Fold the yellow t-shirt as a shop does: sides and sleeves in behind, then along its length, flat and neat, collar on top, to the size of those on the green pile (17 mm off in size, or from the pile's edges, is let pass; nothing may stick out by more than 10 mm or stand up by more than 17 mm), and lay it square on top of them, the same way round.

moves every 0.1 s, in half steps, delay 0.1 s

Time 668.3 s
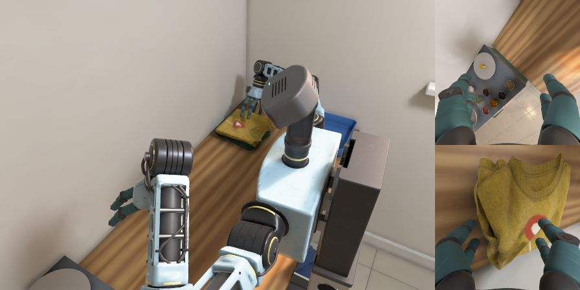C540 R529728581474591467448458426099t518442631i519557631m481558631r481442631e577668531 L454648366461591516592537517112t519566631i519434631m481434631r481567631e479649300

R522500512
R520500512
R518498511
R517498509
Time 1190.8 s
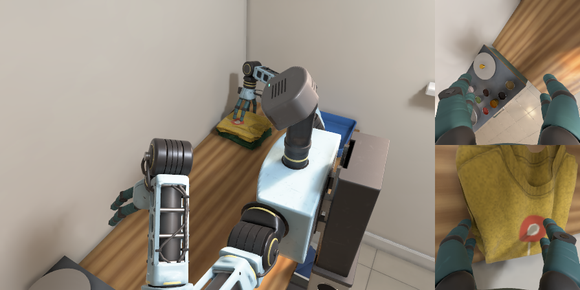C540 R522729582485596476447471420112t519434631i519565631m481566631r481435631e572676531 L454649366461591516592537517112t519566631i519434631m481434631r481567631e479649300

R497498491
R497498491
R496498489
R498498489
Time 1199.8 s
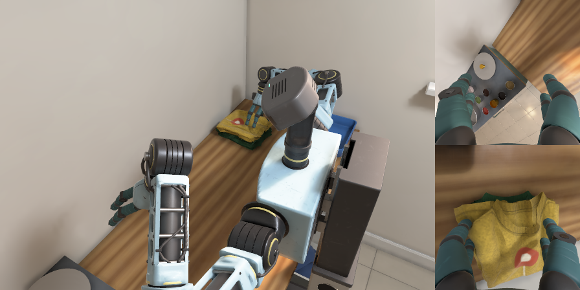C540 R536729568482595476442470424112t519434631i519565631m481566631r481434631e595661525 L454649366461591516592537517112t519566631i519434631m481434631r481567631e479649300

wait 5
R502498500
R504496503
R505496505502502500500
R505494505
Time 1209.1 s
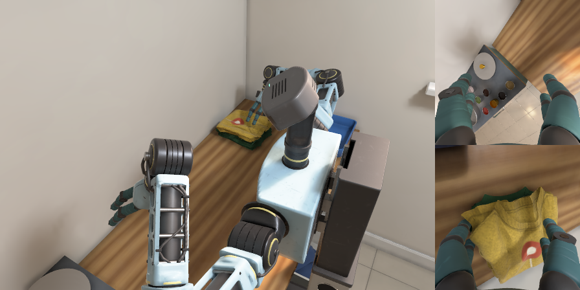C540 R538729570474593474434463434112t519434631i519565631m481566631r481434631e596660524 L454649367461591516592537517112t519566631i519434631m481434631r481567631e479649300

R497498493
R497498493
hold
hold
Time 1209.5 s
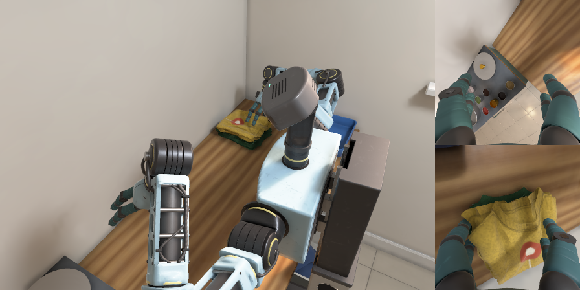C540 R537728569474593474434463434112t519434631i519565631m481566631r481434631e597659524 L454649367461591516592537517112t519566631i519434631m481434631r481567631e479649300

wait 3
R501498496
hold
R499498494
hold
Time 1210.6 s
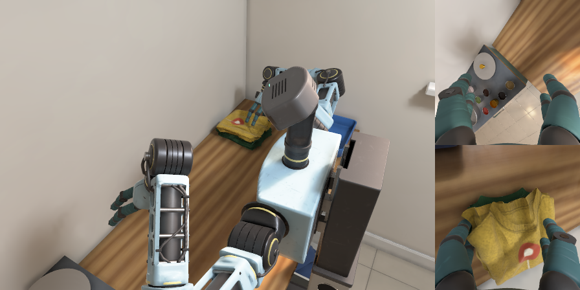C540 R537728568474593474434463434112t519434631i519565631m481566631r481434631e597659524 L454649366461591516592537517112t519566631i519434631m481434631r481567631e479649300

hold
R500498498
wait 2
R504498501
hold
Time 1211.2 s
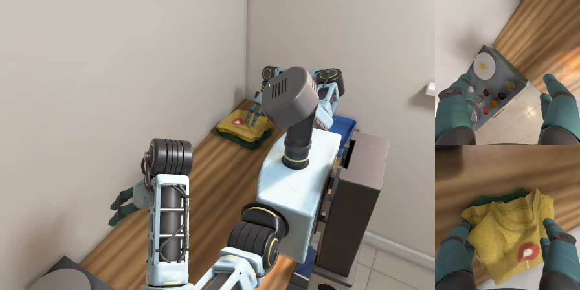C540 R537728568474593473435463434112t519434631i519565631m481566631r481434631e597659524 L454649367461591516592537517112t519566631i519434631m481434631r481567631e479649300

R506498503
R505498505500502500500
R507498507
R507498507
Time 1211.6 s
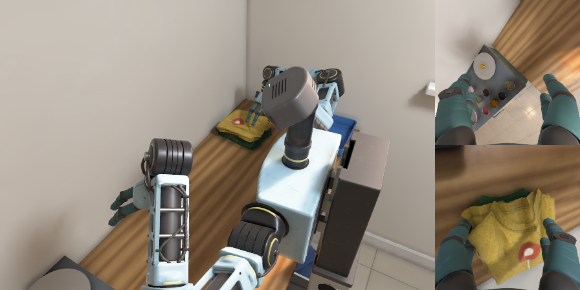C540 R537728569474593473435463434112t519434631i519565631m481566631r481434631e597659524 L454649366461591516592537517112t519566631i519434631m481434631r481567631e479649300

R507498507
R507498507
R507498507
R505498505
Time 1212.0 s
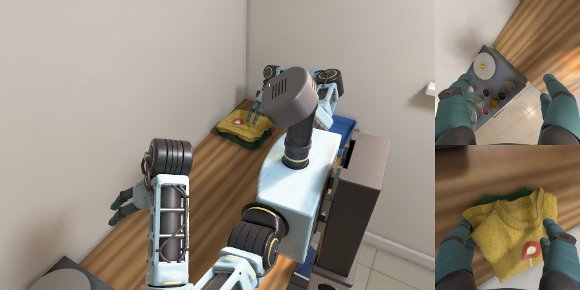C540 R538728571474593473434463435112t519434631i519565631m481566631r481434631e596660525 L454649366461591516592537517112t519566631i519434631m481434631r481567631e479649300

R505496507
R507496507
R507496507
R507496507
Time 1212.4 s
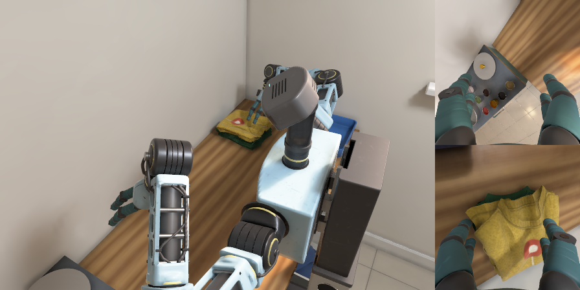C540 R539728572474593473434463435112t519434631i519565631m481566631r481434631e596660525 L454649366461591516592537517112t519566631i519434631m481434631r481567631e479649300

R507496507
R507496507
R505494507
R505494507
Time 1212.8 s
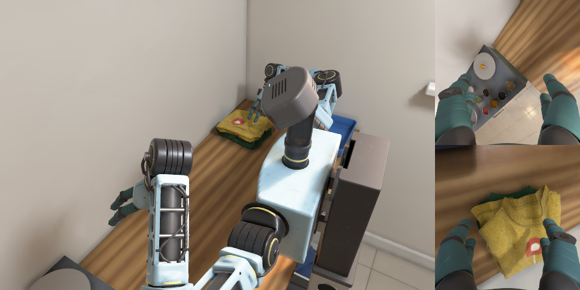C540 R540728574474593473434463434112t519434631i519565631m481566631r481434631e595661525 L454649367461591516592537517112t519566631i519434631m481434631r481567631e479649300

R505494505
R505496505
R505496505
R505496505
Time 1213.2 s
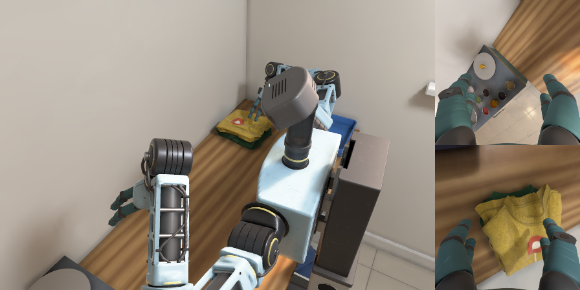C540 R541727575474593473434463434112t519434631i519565631m481566631r481434631e595662525 L454649367461591516592537517112t519566631i519434631m481434631r481567631e479649300

R505494505
R505494505
hold
hold
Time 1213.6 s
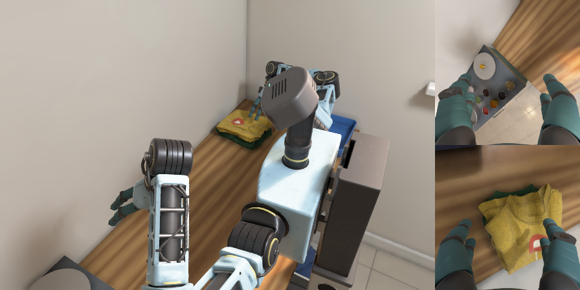C540 R541726576474593473434462435112t519434631i519565631m481566631r481434631e594662526 L454649367461591516592537517112t519566631i519434631m481434631r481567631e479649300

R502498498
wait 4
R501490496
R499482496502498498500
R495474493502496498500
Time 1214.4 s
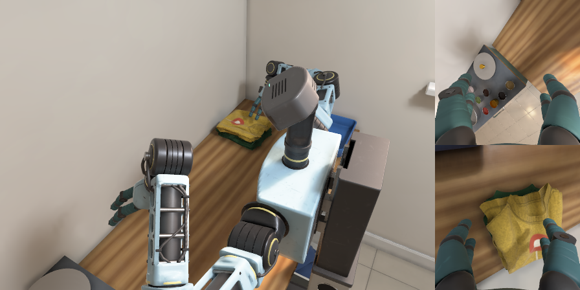C540 R542726576474593473434463435112t519434631i519565631m481566631r481434631e594662526 L454649367461591516592537517112t519566631i519434631m481434631r481567631e479649300

R493472493502494498500
R491474492502494498500
R489476492502494498500
R487482492502494498500
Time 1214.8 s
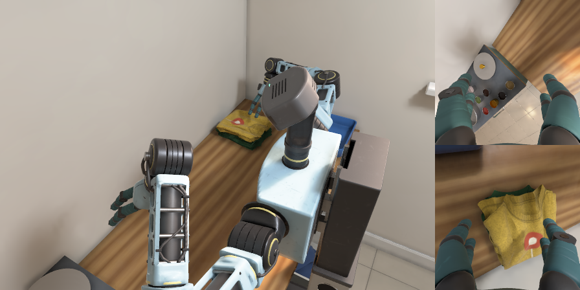C540 R540722576475593474436464432112t519434631i519565631m481566631r481434631e594661526 L454649366461591516592537517112t519566631i519434631m481434631r481567631e479649300

R483486491505494497500
R481488491505494497500
R477490490505494497500
R473490491503494496500
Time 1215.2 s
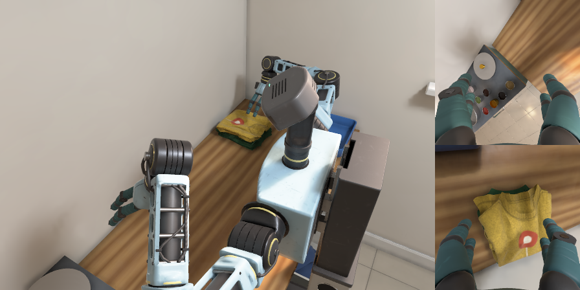C540 R538719575478594475438467429112t519434631i519565631m481566631r481434631e594662526 L454649367461591516592537517112t519566631i519434631m481434631r481567631e479649300

R469492492503494496500
R467494492502494498500
R467494492504494499500
R467494492504494499500
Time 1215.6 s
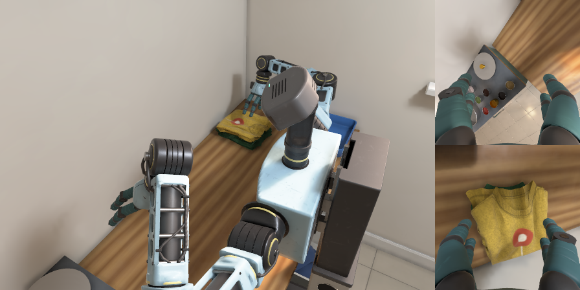C540 R533718573481595476440469427112t519434631i519565631m481566631r481434631e591664527 L454649367461591516592537517112t519566631i519434631m481434631r481567631e479649300

R467496494505494497500
R469498494505494497500
R470500495504494499500
R472502495502494498500
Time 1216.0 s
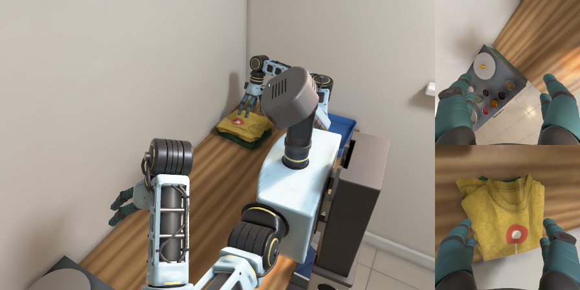C540 R527718573483596478442472424112t519434631i519565631m481566631r481434631e588667528 L454649366461591516592537517112t519566631i519434631m481434631r481567631e479649300

R474504495502494498500
R476506498502496498500
R476506498504496499500
R478508498504496499500
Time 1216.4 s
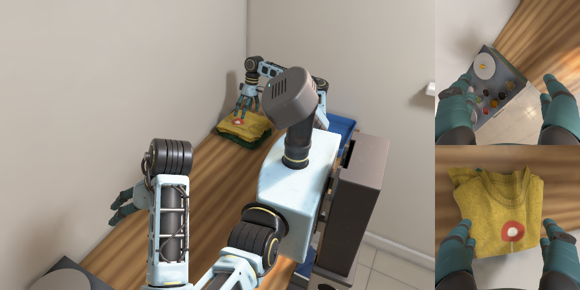C540 R522719572485597479444474421112t519434631i519565631m481566631r481434631e584670529 L454649366461591516592537517112t519566631i519434631m481434631r481567631e479649300

R480508496502496498500
hold
R494502499
hold
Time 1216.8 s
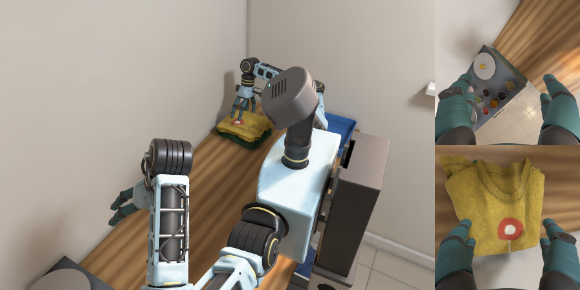C540 R519720572486597480445476420112t519434631i519565631m481566631r481434631e581672530 L454649366461591516592537517112t519566631i519434631m481434631r481567631e479649300

hold
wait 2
R500500498
R502502498
R502504498
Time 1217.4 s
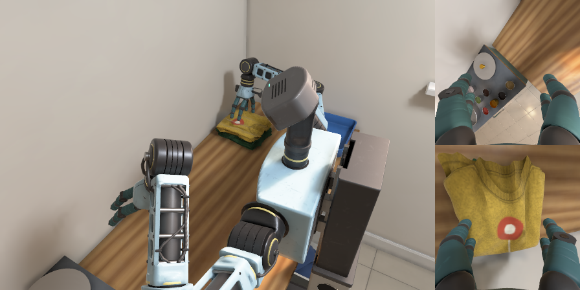C540 R519721572487597480446476420112t519434631i519565631m481566631r481434631e581673530 L454649366461591516592537517112t519566631i519434631m481434631r481567631e479649300

R502506498
R500506498
R500506498
R500506498502498500500
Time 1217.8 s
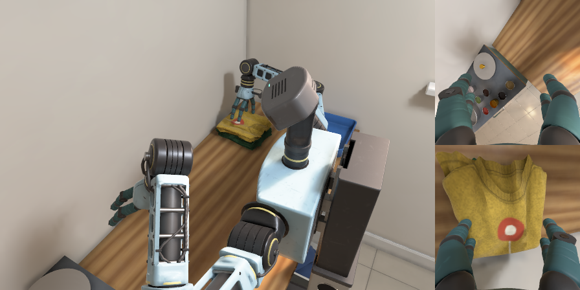C540 R519722572487597480446476420112t519434631i519565631m481566631r481434631e581673530 L454649366461591516592537517112t519566631i519434631m481434631r481567631e479649300

R502508498
R502508498
R502508498
R502508498
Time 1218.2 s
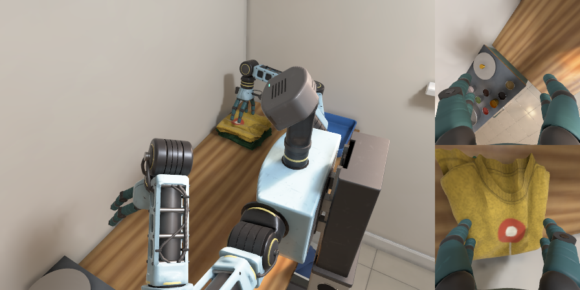C540 R519723572487597480446476419112t519434631i519565631m481566631r481434631e581673530 L454649366461591516592537517112t519566631i519434631m481434631r481567631e479649300

R502508498
R502508500
R502506500
R502506500
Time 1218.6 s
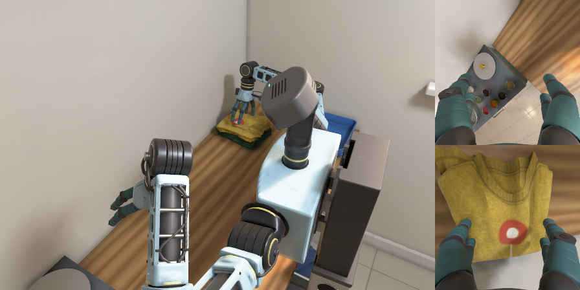C540 R519725572487597480446476419112t519434631i519565631m481566631r481434631e581673530 L454649366461591516592537517112t519566631i519434631m481434631r481567631e479649300

R502506498
R502508498
R502506500
R502506500
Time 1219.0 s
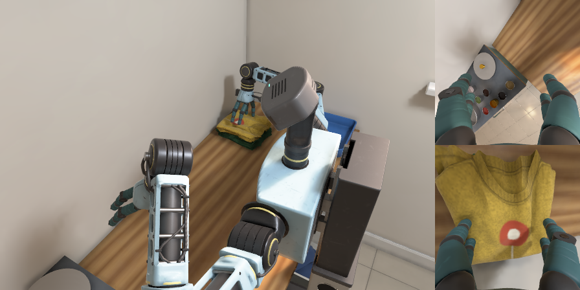C540 R519726573487597480446476419112t519434631i519565631m481566631r481434631e581673530 L454649366461591516592537517112t519566631i519434631m481434631r481567631e479649300

R502506500
hold
hold
hold
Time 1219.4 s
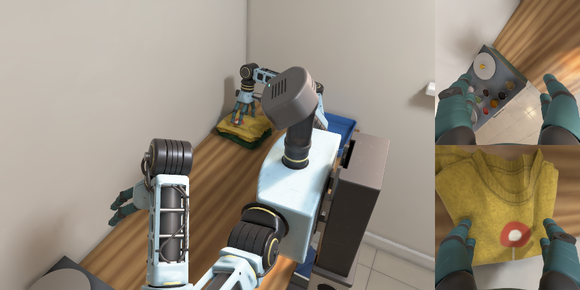C540 R519727573487597480446476419112t519434631i519565631m481566631r481435631e581674530 L454649366461591516592537517112t519566631i519434631m481434631r481567631e479649300

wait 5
Rr500500499
hold
Rt499501500
Rr500499500
hold
hold
hold
hold
Rt501499500
R500500498
R500502498
hold
R502504500
R502504500500502502500
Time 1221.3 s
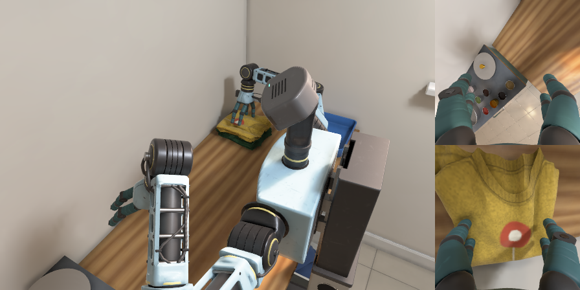C540 R519727573487597480446476419112t519434631i519565631m481566631r481434631e581674530 L454649366461591516592537517112t519566631i519434631m481434631r481567631e479649300

hold
R502502498
R502502498498500500500
R500504500
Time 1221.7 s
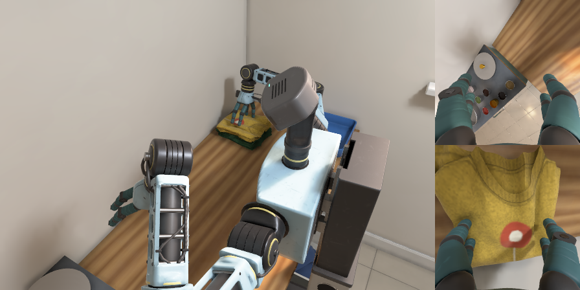C540 R519728573486597481446476420112t519434631i519565631m481566631r481434631e581674530 L454649366461591516592537517112t519566631i519434631m481434631r481567631e479649300

hold
Rt500501501
Rr500500501
hold
hold
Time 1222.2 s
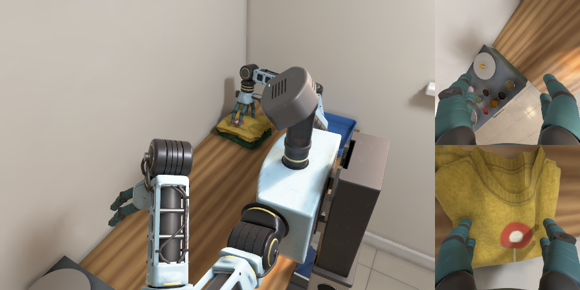C540 R519728573487597480446476420112t519435632i519565631m481566631r481435631e580674530 L454649366461591516592537517112t519566631i519434631m481434631r481567631e479649300

hold
R502502498t500500499r500500499
hold
Rr500499499
Rr500499499
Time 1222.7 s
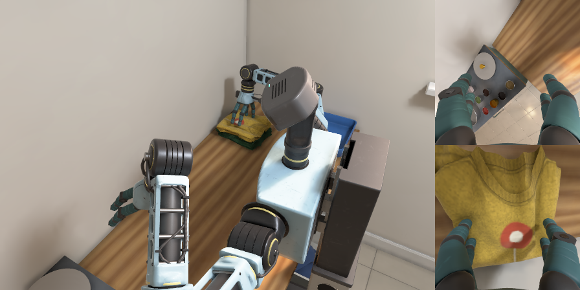C540 R519728573487597480446476420112t519435631i519565631m481566631r481435632e581674530 L454649366461591516592537517112t519566631i519434631m481434631r481567631e479649300

hold
Rt499500500r500499499
hold
hold
Rr500499500
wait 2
R500498500t501500501r500499500
R500494500
R500490500
